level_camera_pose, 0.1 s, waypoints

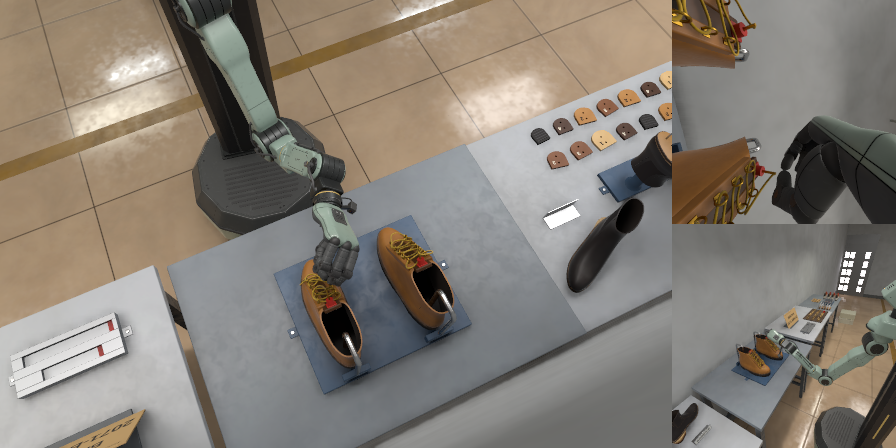R -40 1011 293, -37 37 -85, 54 -66 -52, 0, tips 22 44 128, 25 67 131, 8 53 89, -13 49 80. Camera 1236, -2 92 39, 100 2 0
R490753323463537415554434448000t500500500i500500500m500500500r500500500

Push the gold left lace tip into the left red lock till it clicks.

R490753322481553417547431445001t500502500i500495500
